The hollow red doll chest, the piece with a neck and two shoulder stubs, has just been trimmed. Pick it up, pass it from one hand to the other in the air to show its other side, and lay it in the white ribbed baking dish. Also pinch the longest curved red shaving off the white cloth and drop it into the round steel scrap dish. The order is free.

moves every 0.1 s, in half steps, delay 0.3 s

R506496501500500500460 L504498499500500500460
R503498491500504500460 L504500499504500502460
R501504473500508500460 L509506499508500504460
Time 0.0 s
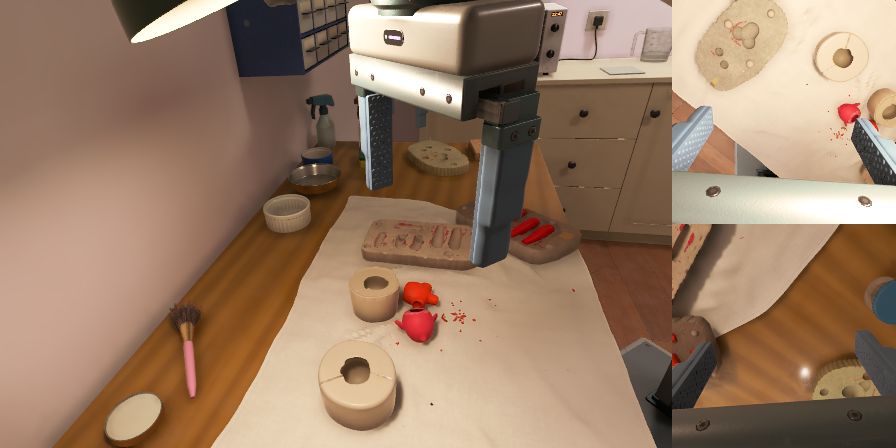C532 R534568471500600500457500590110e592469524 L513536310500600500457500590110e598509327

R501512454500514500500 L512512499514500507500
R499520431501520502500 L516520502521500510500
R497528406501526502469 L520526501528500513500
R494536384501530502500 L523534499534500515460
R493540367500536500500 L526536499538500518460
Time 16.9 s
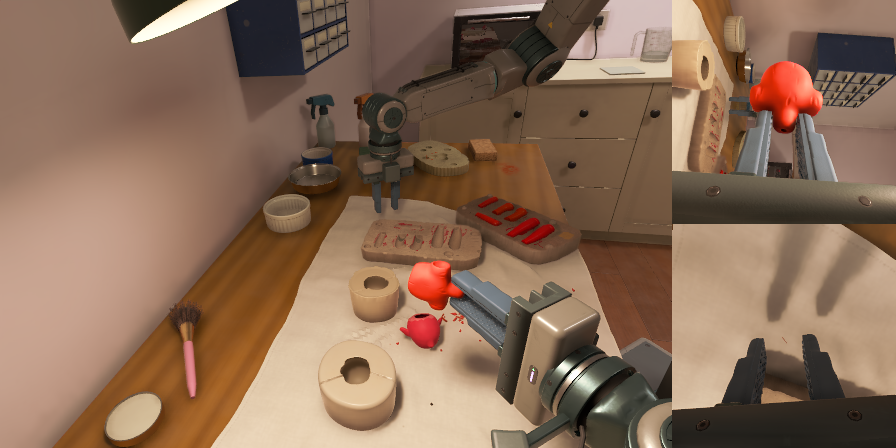C532 R520613450500600500597500523028e605542479 L527572333457502590501400503019e632543313

hold
hold
hold
R502498499
hold
R500500500
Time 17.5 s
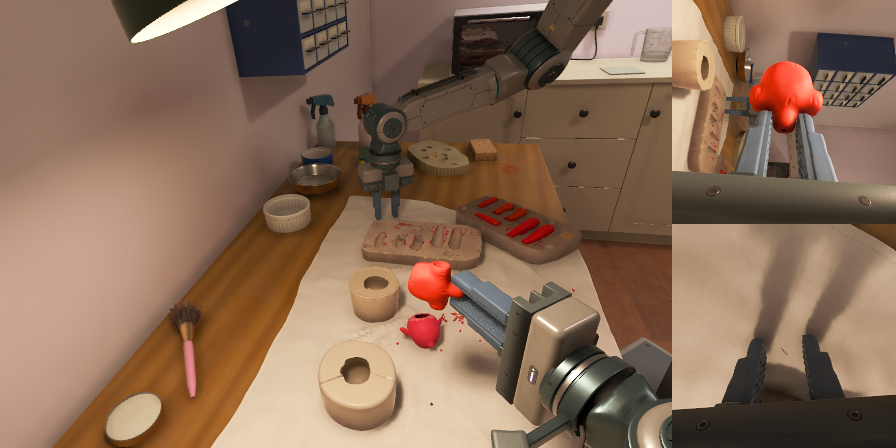C532 R520617450500600500598500520028e605543477 L527572333457502590501400503019e632543313

R500500500
R502502499
hold
R502500499
R502500499
R502502499
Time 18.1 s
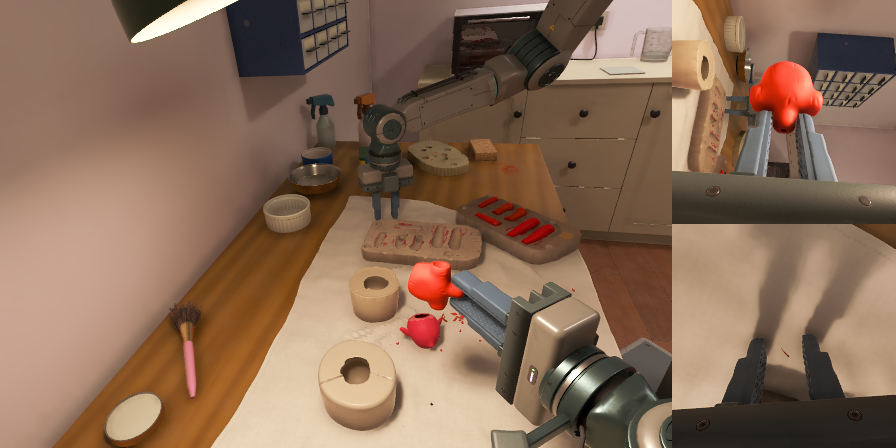C532 R520618450500600500598500520028e605544477 L527572333457502590501400503019e632543313

hold
R503502501
R502496499
hold
R502496499
hold
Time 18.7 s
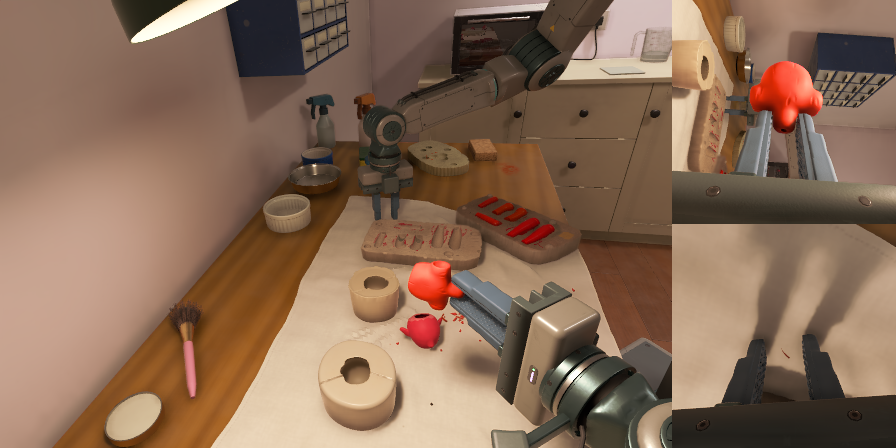C532 R520619450500600500598500520028e605544476 L527572333457502590501400503019e632543313

hold
hold
hold
R503498501500500500497
hold
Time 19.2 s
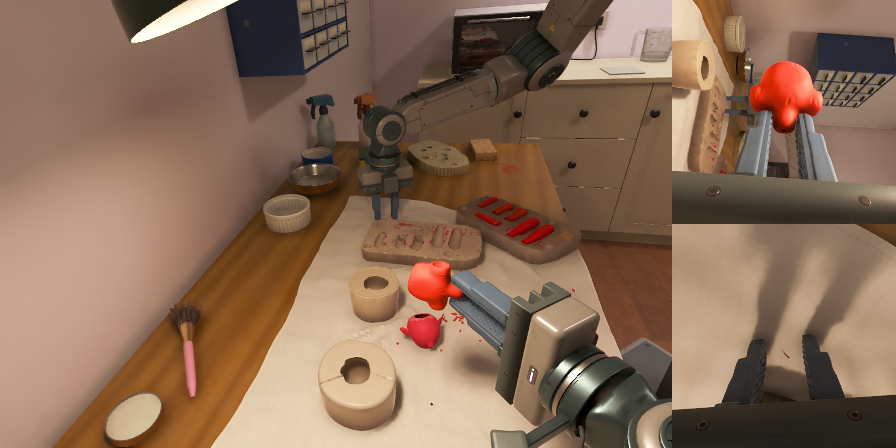C532 R520619450500600500598500520028e605544476 L527572333457502590501400503019e632543313

hold
hold
hold
R503498501500500500497
hold
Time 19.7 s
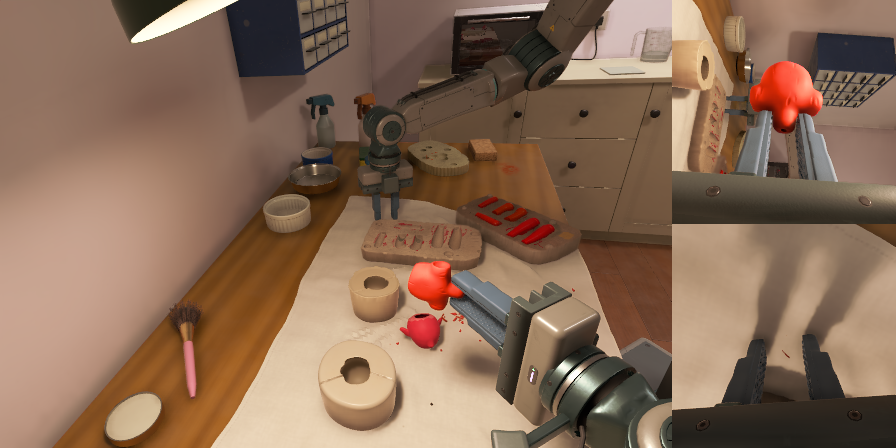C532 R520619450500600500598500520026e605544476 L527572333457502590501400503019e632543313

R503498501501500502497
hold
R502498499500500500497
hold
R502498499500500500497
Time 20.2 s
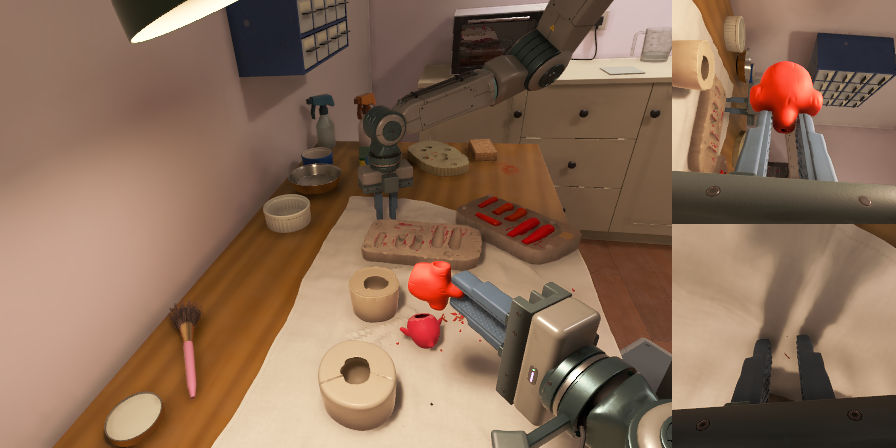C532 R520619450500600500598500520020e605544476 L527572333457502590501400503019e632543313

hold
R502496499501500502497
hold
R502498499500500500497
hold
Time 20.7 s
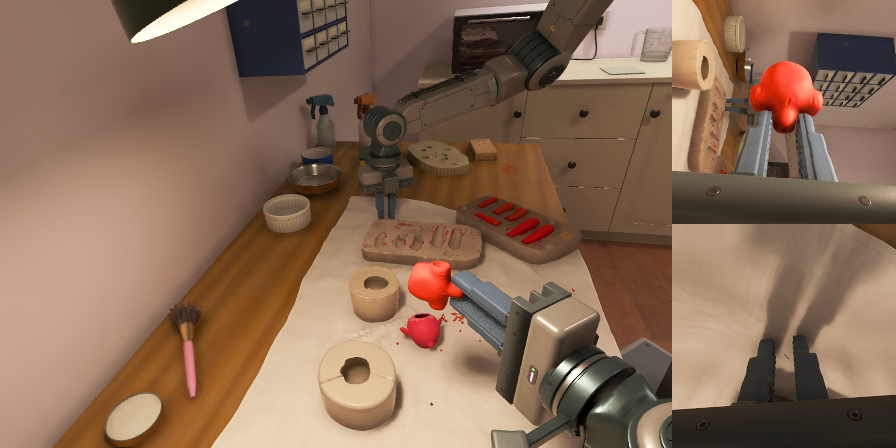C532 R520619450500600500598500520011e605544476 L527572333457502590501400503019e632543313

R503498501500500500497
hold
hold
hold
hold
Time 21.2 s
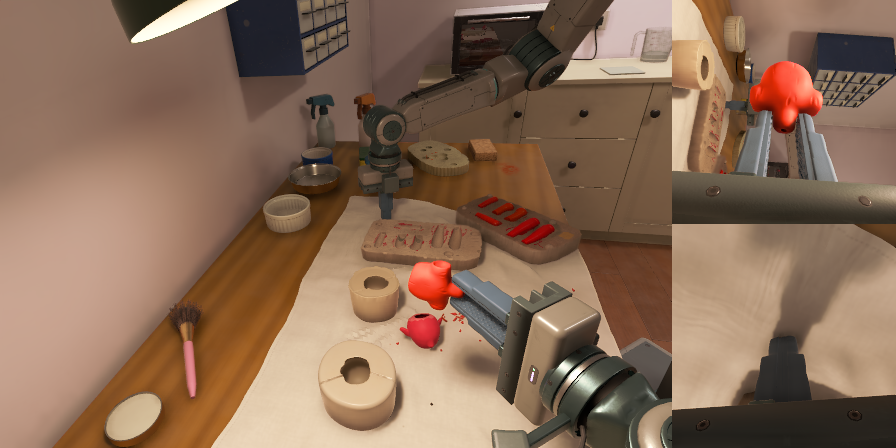C532 R520619450500600500598500520000e605544476 L527572333457502590501400503019e632543313

R502496499
R502492499
R502482499
R502474499
R503466501
R503464501
R503470501
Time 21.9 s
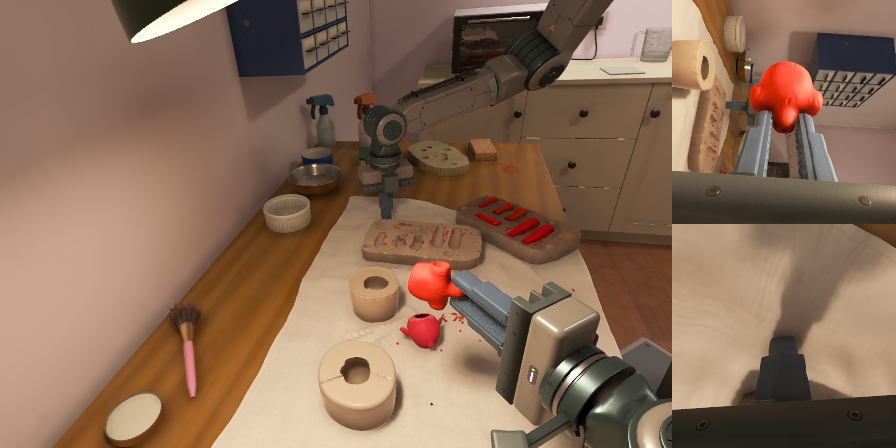C532 R520618450500600500598500520000e605544476 L527572333457502590501400503019e632543313

hold
hold
hold
hold
hold
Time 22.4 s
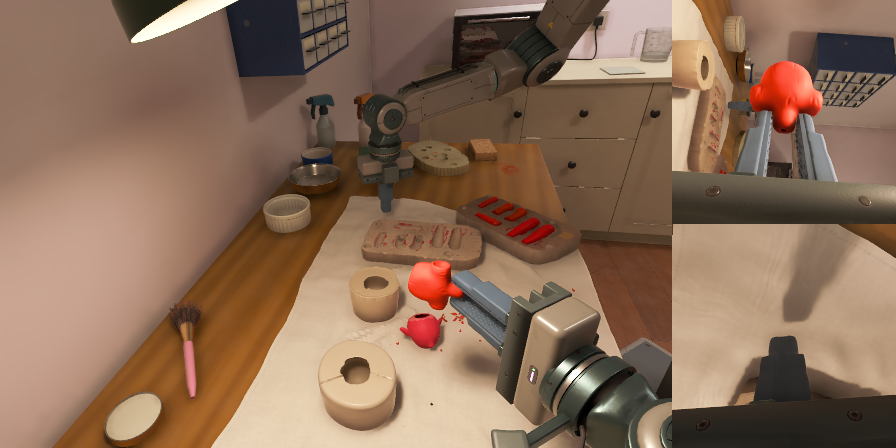C532 R520613450500600501598500520000e605542479 L527572333457502590501400503019e632543313

R502498499500500500533
R502502499
R502506499
R502510499
R502510499
R502512499
R503512501
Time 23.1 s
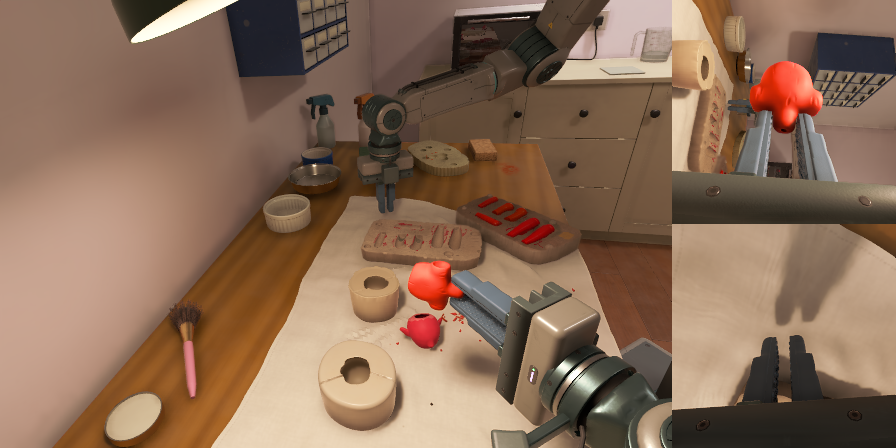C532 R520614450500600500598500520019e605542479 L527572333457502590501400503019e632543313

R503512501
R502510499
R502508499
hold
R502502499
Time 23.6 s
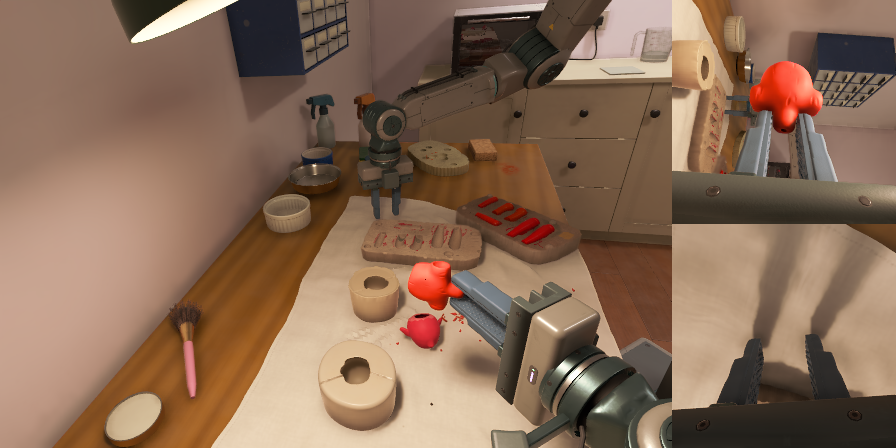C532 R520616450500600500598500520033e605543477 L527572333457502590501400503019e632543313

R502502499
hold
R503502501
hold
R503502498
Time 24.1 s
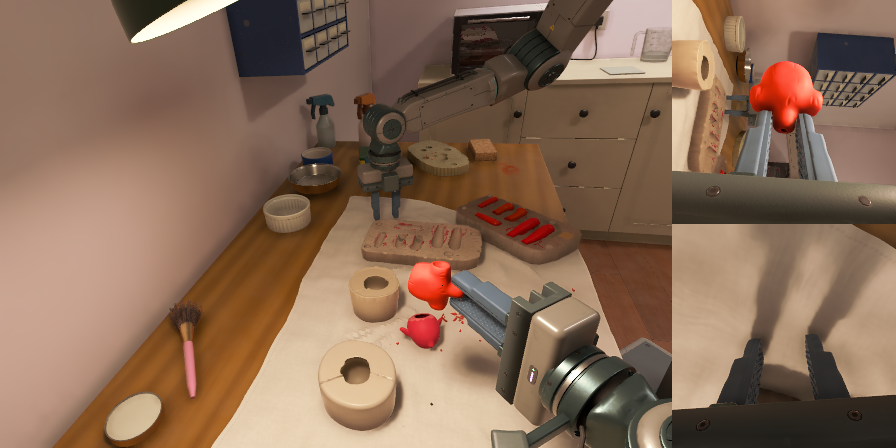C532 R520618450500600501598500520033e605544476 L527572333457502590501400503019e632543313

hold
R503502498
hold
R503502501
R502496499
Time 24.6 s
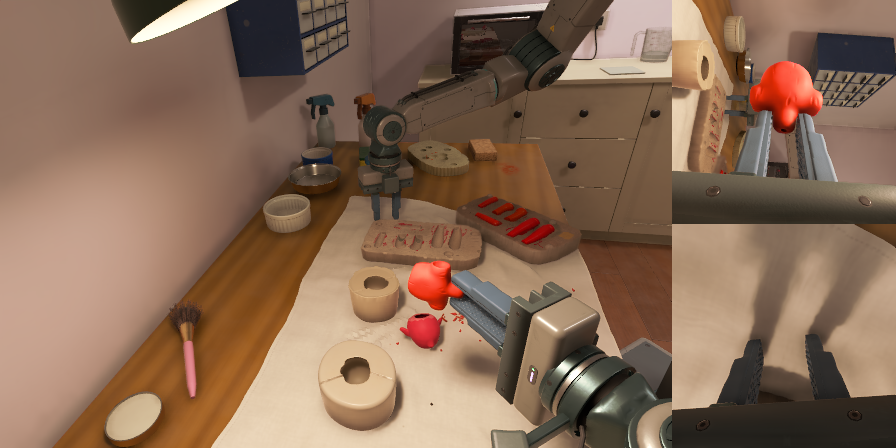C532 R520619450500600501598500520033e605544476 L527572333457502590501400503019e632543313

hold
hold
hold
hold
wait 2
R503498501
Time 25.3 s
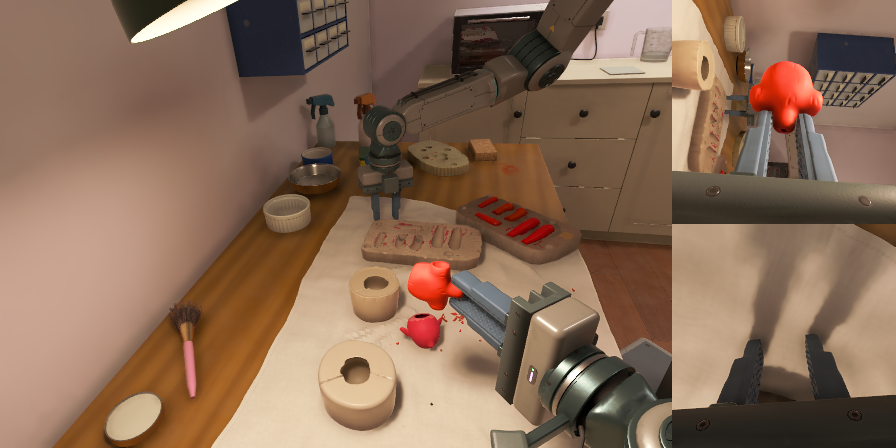C532 R520619450500600500598500520033e605544476 L527572333457502590501400503019e632543313

R503498501500500500497
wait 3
R502498499500500500497
hold
R502498499500500500497
hold
